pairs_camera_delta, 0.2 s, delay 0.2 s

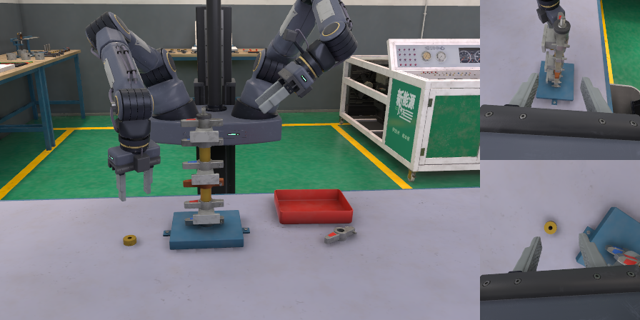R -254 76 1029, -10 88 46, 77 -22 60, 55. L 55 -133 1010, -77 62 15, -9 -33 94, 62. Base. Camera 548, 0 -94 -33

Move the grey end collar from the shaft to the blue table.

R: position x=+11 y=-45 z=-9 rotation rx=-1.2 ry=+16.6 rz=+6.5 | L: position x=+0 y=+0 z=+0 | base forward=+0 left=+0 turn_left=+0.0
